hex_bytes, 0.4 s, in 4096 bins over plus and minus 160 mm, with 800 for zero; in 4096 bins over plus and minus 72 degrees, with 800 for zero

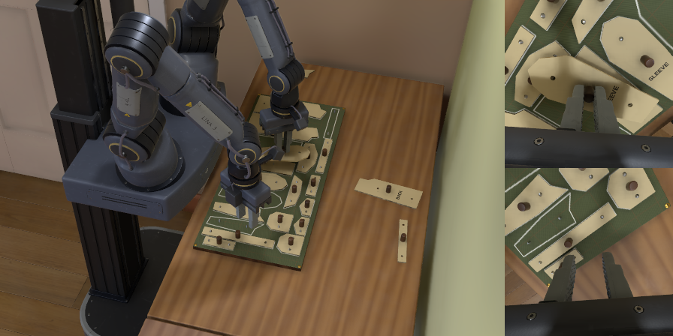R -6 1185 1103, 4 100 3, 69 0 -72, 30. L 82 1219 1374, 0 100 1, -95 0 -33, 11. Base. Camera 1294, 0 68 73, 100 0 0

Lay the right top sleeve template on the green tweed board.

5AD9EB7737FE7D88F2BAAB1FBC884E8097FD988FFF800800800
